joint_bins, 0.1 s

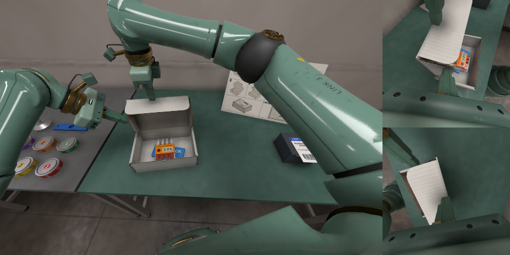R joints 107 3 -85 66 133 -121 25, 543 7 247, 9 -1 -100, 98 -19 9, 0. L joints 59 34 -34 102 119 -108 -11, 509 115 196, 11 -65 -75, -98 4 -17, 0. Torso joints 330. Base. Head -16 48. Camera 143 -21 504, 64 -18 -74, -27 -96 0

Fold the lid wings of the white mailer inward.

128 128 128 128 128 128 128 2 124 121 132 120 131 134 120 1 128 128 128 128 128 128
